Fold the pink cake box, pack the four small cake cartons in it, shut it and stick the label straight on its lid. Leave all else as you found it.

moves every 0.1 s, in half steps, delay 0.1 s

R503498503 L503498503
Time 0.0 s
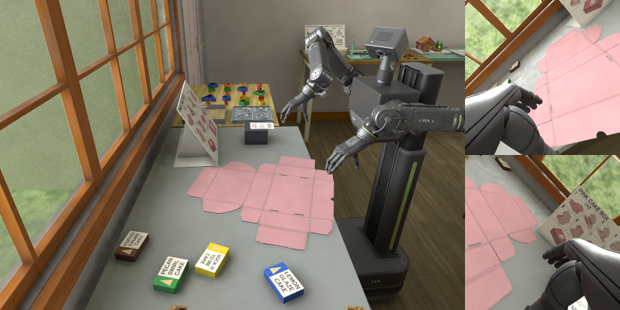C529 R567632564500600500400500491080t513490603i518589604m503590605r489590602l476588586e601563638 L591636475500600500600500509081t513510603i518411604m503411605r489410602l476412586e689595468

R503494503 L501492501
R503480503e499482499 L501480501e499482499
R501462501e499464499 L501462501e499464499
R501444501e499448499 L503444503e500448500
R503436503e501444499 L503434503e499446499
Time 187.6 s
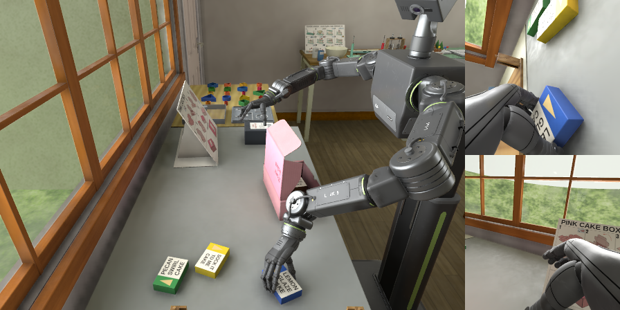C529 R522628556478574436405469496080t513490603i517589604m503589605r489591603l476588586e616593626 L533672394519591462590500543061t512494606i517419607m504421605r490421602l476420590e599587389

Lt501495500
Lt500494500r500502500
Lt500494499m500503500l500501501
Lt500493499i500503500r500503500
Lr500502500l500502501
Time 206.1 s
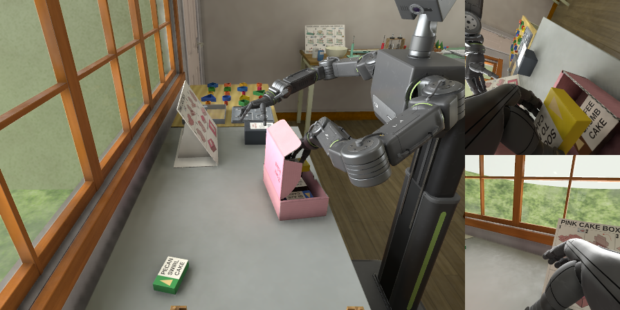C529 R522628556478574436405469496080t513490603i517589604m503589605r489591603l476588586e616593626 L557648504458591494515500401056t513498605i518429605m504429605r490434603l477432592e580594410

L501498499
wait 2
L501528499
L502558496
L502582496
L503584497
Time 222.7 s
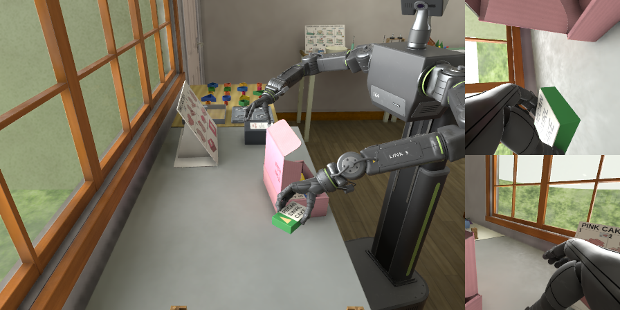C529 R529628558496574433410469471080t513490603i517589604m503589605r489591603l476588586e599593650 L543639421455574450574500433056t513497605i518428606m503428605r490434602l477432592e647577416

B480473519
B486482513
B493491506
hold
hold
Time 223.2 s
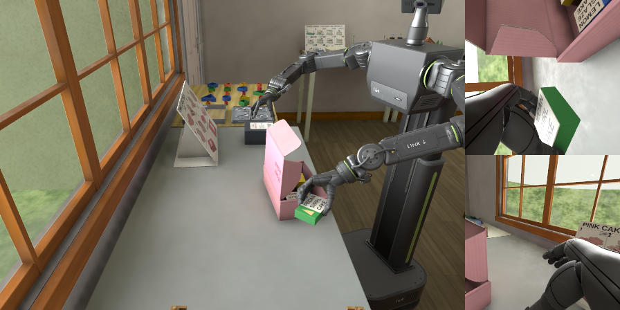C529 R534628564501574433412469465080t513490603i517589604m503589605r489591603l476588586e598593660 L557639428458574447578500438056t513497605i518428606m503428605r490434602l477432592e660577430

hold
hold
hold
hold
hold
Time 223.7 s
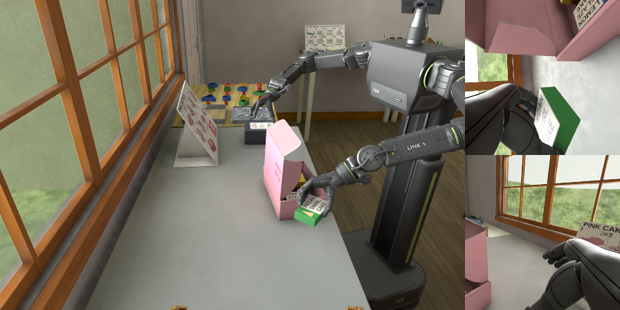C529 R533628563501574433412469465080t513490603i517589604m503589605r489591603l476588586e598593660 L557640427458574448578500438056t513497605i518428606m503428605r490434602l477432592e661577430

hold
hold
hold
hold
L533496532500518500500
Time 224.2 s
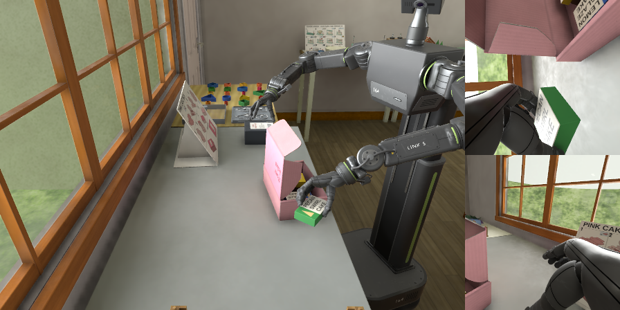C529 R533628563501574433412469465080t513490603i517589604m503589605r489590603l476588586e598593660 L557640427459575448578500438056t513497605i518428606m503428605r490434602l477432592e660577430

L560494561500536500500
L584492583500548500500
L589492589500550500500e567484490
L586494595500550500500e565500494
L576496602500550500500
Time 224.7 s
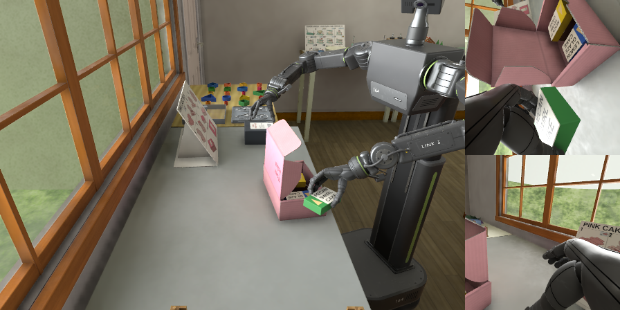C529 R534628563501574433412469465080t513490603i517589604m503589605r489591603l476588586e598593660 L568639439447574458562499421056t513497605i518428606m503428605r490434602l477432592e670573428

L550498612501546501500
L523502618503538500500
L497508623501530499500
L482510624501524499500
L468514621500522500500
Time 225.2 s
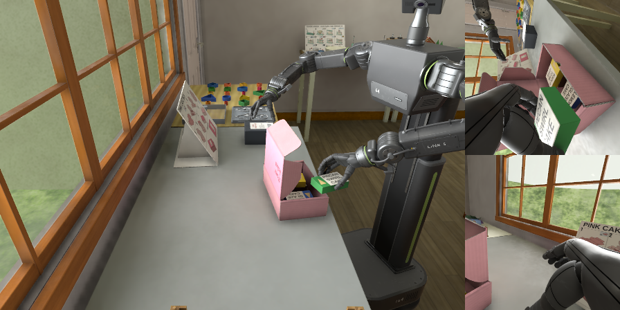C529 R534628563501574433412469465080t513490603i517589604m503589605r489591603l476588586e598593660 L577639462437574477535500406056t513497605i518428606m503428605r490434602l477432592e674574427

L457520609501520501500
L451526571500520500500e406510525
L444530528500518500500e426514523
L441532498500516500500e450538520
L456524491501512501500e470546515
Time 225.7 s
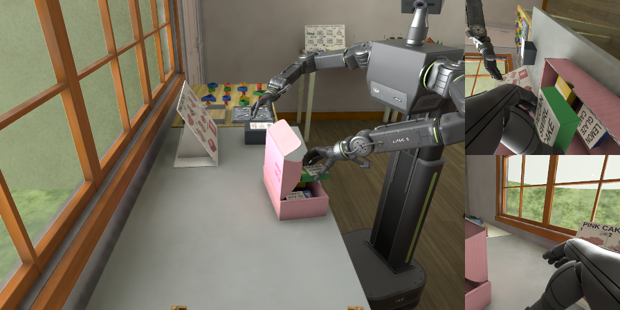C529 R533628563501574433412469465080t513490603i517589604m503589605r489591603l476588586e598593660 L567644482435575486520499402056t513497605i518428606m503428605r490434602l477432592e656576431

L479514495e488538508
L494502497e497516503
Le499506501
hold
hold
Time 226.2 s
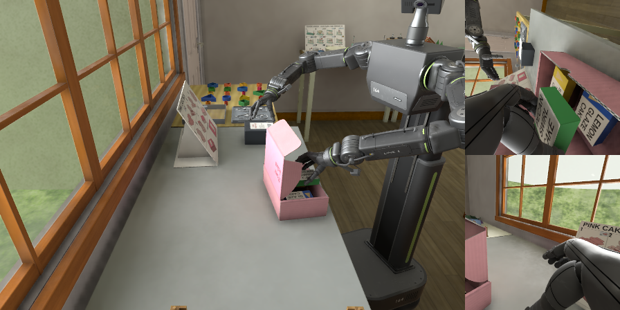C529 R533628563501574433412469465080t513490603i517589604m503589605r489591603l476588586e598593660 L561647480434574490515500401056t513497605i518428606m503428605r490434602l477432592e652582433

L501520501
L501548504500502500500
L501574504
L503584503i499509499m501504500
L503576500
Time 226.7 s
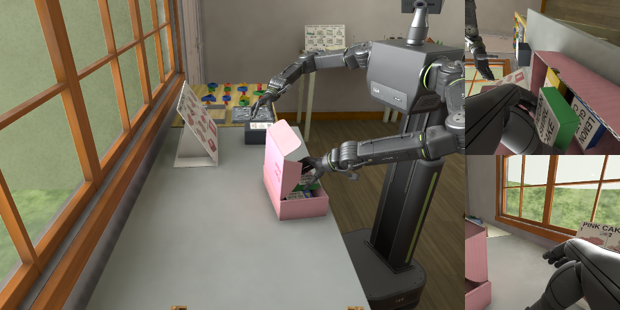C529 R533628563501574433412469465080t513490603i517589604m503589605r489590603l476588586e598593660 L560654481434575491514500401056t513497605i518428606m503428605r490434602l477432592e651587434

L503556500
L503532500
hold
hold
hold
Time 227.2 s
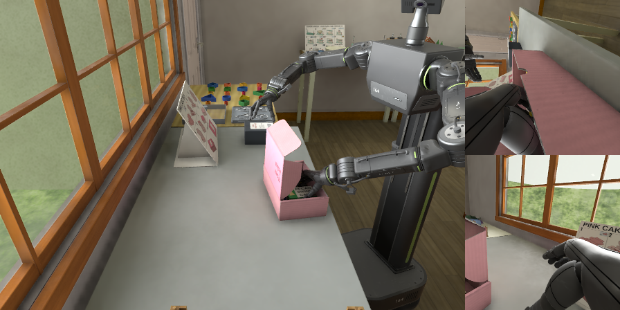C529 R533628563501574433412469465080t513490603i517589604m503589605r489590603l476588586e598592660 L560665481434574491514500401056t512497605i517429605m504428605r490434602l477432592e651597436

Lt502486500i499508500
Lt502488500i499507500m500504500
Lt501495500i500503500m500502500
Lt500501500i501500500m500499500
Lt500501500i500499500r500499500l500499500
Lt500501500i500498500m500498500r500497500l500498500
Lt500502500i500498500m500498500r500496500l500497500
Lt500504500i500496500m500496500r500494500l500495500
Lt500506500i500492500m500492500r501487500l500489498
Lt501503500r501484500l500489497
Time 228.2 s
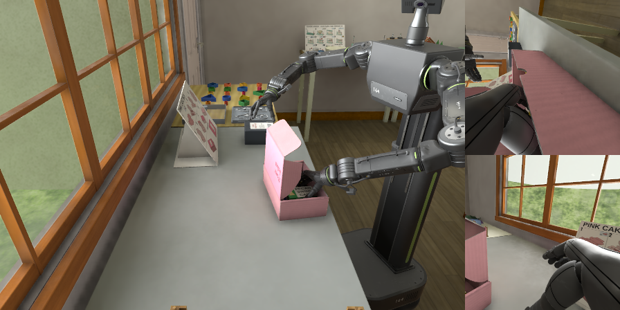C529 R533628563501574433412469465080t513490603i517589604m503589605r489591603l476588586e598593660 L560665481434574491514500401064t512501605i517425605m504425605r489432602l477428592e651597436

Lr501483499
L501500501r501491499
Lr500499500
Lr500503501
hold
